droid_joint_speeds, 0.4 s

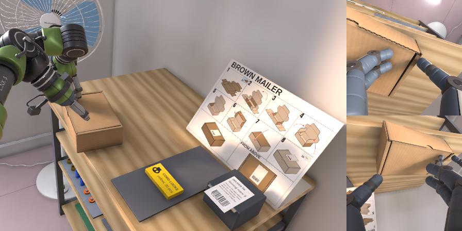R joints -41 -24 122 -43 -96 -38, 380 -109 941, 58 15 -80, 0 98 19, 70, tips 0 -44 145, 12 42 146, -12 43 147. L joints -33 10 81 -40 -103 -69, 490 48 870, 10 1 -100, 15 99 2, 39, tips 0 29 145, 12 -26 146, -12 -28 147. Torso joints 738. Base. Camera -100 -666 1433, 74 38 -56, 54 -83 15

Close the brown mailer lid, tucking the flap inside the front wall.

[0.53, 0.05, -0.05, 0.30, 0.17, -0.05, 0.49, 0.000, 0.015, 0.000, 0.000, -0.011, 0.000, 0.000, -0.010, 0.000, 0.00, -0.01, 0.16, -0.02, -0.11, -0.10, 0.58, 0.000, 0.016, 0.000, 0.000, -0.018, -0.001, 0.000, -0.016, 0.001, 0.000, 0.000, 0.000, 0.000]
